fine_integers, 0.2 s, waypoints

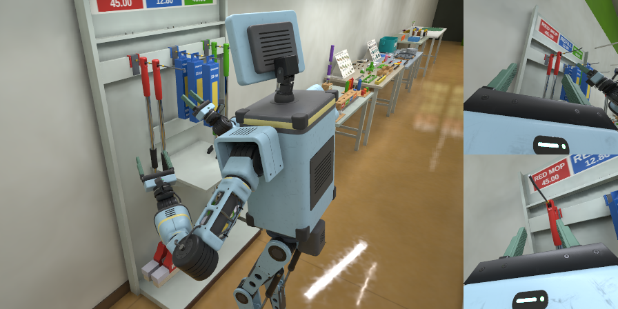R 494 -44 505, 78 16 60, 20 -98 1, 60. L 391 298 376, 70 -39 60, -50 -87 2, 92. Base. Camera -452 1053 961, 48 -74 -46, -84 -55 0
49408,-4357,50492,-13220,-1388,-26516,5973,39140,29844,37557,11844,-2958,23749,9151,0,0,0

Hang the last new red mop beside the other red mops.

49404,-4448,50489,-13216,-1377,-26515,5973,39056,29775,37658,11869,-2896,23719,9151,-100,-1666,0
